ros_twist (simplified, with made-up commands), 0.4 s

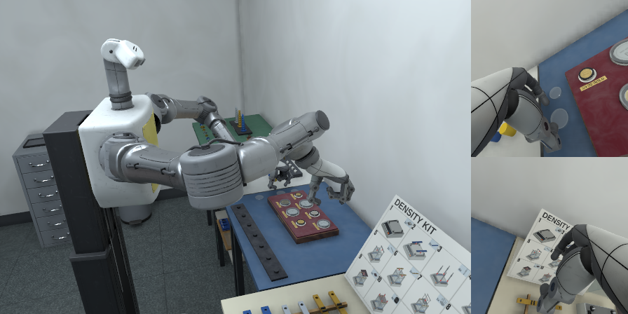R 620 -265 293, 0 0 -100, 99 -11 0, 30, tips 14 19 122, 16 83 123, 7 47 80, -11 43 71. L 583 318 37, 2 1 -100, -94 -34 -2, 20, tips 15 -25 123, 17 -76 124, 7 -47 80, -11 -44 71. Base. Camera 336 -1167 851, 4 91 -40, 100 -7 -6

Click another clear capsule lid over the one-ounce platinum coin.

right_twist: {linear: {x: 0.000, y: 0.000, z: 0.000}, angular: {x: 0.00, y: 0.00, z: 0.00}}
right_gripper: {position: 0.030}
right_thumb: {thumb_x: 0.000, thumb_y: 0.000, thumb_z: 0.000}
right_index: {index_x: 0.000, index_y: 0.000, index_z: 0.000}
right_middle: {middle_x: 0.000, middle_y: 0.000, middle_z: 0.000}
right_ring: {ring_x: 0.000, ring_y: 0.000, ring_z: 0.000}
left_twist: {linear: {x: 0.003, y: 0.000, z: -0.053}, angular: {x: 0.00, y: 0.00, z: 0.00}}
left_gripper: {position: 0.020}
left_thumb: {thumb_x: 0.000, thumb_y: 0.000, thumb_z: 0.000}
left_index: {index_x: 0.000, index_y: 0.000, index_z: 0.000}
left_middle: {middle_x: 0.000, middle_y: 0.000, middle_z: 0.000}
left_ring: {ring_x: 0.000, ring_y: 0.000, ring_z: 0.000}
cmd_vel: {linear: {x: 0.000, y: 0.000}, angular: {z: 0.000}}
